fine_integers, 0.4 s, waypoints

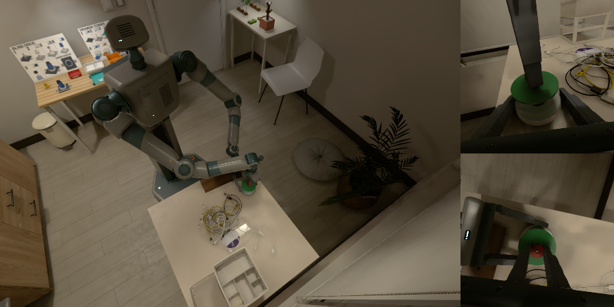R 649 104 82, 0 0 -100, 97 -26 0, 29. L 645 105 20, 81 -39 -44, -43 -90 0, 99. Base. Camera 956 -408 1290, -37 42 -83, 77 64 -2
64878,10375,8203,-24884,-19172,19,2853,64547,10490,1970,24201,-5425,15156,9858,0,0,0

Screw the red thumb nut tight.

64840,10319,8285,-24985,-19029,56,4353,64549,10492,1951,24225,-5393,15121,8857,0,7,-1
